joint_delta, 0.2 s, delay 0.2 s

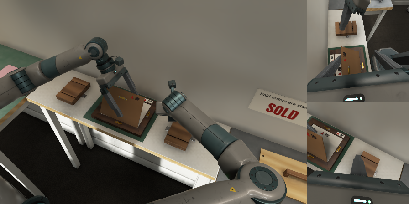R joints 86 52 -96 111 -117 60 46, 681 -238 95, 47 18 -87, 35 -94 0, 0. L joints 66 15 -56 89 -96 90 -22, 618 -63 144, -10 -50 -86, -99 -1 13, 128. Torso joints 728. Base. Camera 89 -418 897, 59 27 -76, 43 -90 2

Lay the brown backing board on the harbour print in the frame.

L496486491428490482439499 B500500500
